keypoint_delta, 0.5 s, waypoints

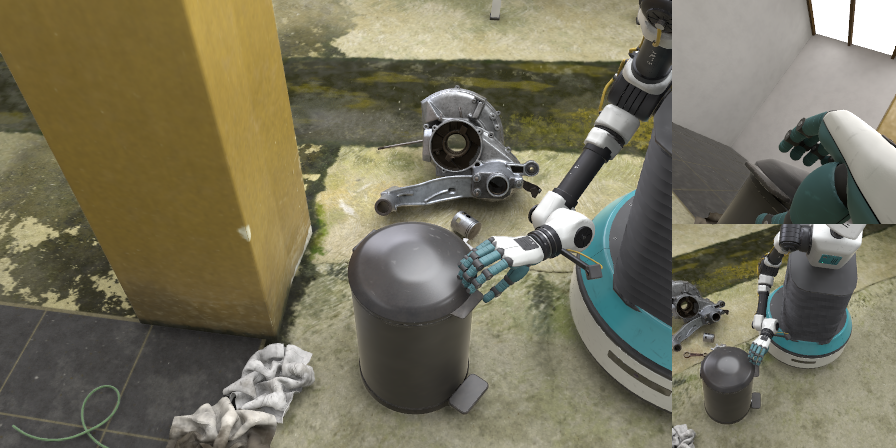R 171 1074 793, -74 55 -40, -48 -84 -26, 64, tips 15 7 125, 21 87 126, 4 87 125, -13 87 122, -28 91 109. Camera 1441, -7 74 67, 100 9 0

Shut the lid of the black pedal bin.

R530447530548533515518538487t500494500i500505500m500505500r500505500l500503499
